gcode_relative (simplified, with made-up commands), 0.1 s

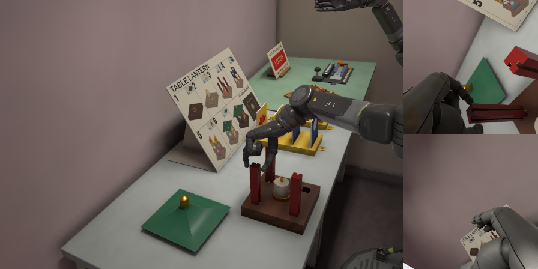R 442 -251 493, 16 99 3, 99 -17 3, 96, tips 15 -12 123, 21 106 124, 4 106 125, -13 107 122, -28 104 102. L 489 433 169, 4 47 -88, -100 2 -3, 20, tips 14 -24 124, 15 -74 125, 7 -44 66, -10 -41 58, -22 -41 52. Base. Camera 199 1169 725, 46 -74 -49, -87 -48 -9

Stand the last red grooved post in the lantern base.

T2 G91 G1 X-0.3 Y-3.7 Z10.8 A0.1 B0.0 C-2.2 S23.3
T2 M100 (index) 0.0 1.1 -0.1
T2 M100 (middle) -0.5 0.4 1.9
T2 M100 (ring) 0.0 0.7 2.3
T2 M100 (little) 0.4 1.0 1.7
